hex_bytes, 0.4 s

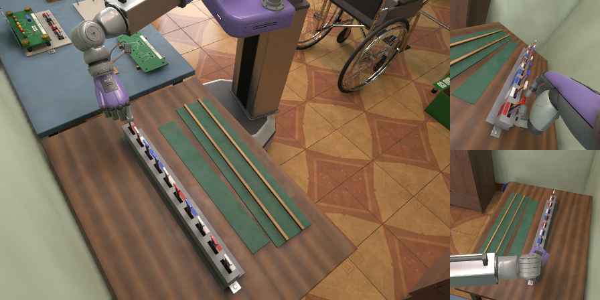R -235 681 587, 6 100 -4, 48 -6 -88, 3, tips 18 30 104, 18 65 105, 7 33 76, -8 29 68, -18 31 61. Base. Camera 1593, 6 81 58, 100 -7 0

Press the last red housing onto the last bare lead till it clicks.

8067FE814800800800FFF800800800800800800800800800800800800800800800800800800
